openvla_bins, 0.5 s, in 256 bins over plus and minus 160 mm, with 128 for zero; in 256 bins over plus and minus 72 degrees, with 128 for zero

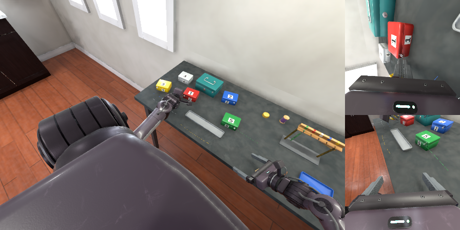R 333 219 669, -42 -23 88, 85 -42 31, 110. L 52 -124 933, 29 -28 92, -25 90 35, 4. Camera 1573, 0 -60 -80

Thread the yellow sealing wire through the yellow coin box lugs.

127 124 132 128 127 127 255 126 140 99 123 126 130 23
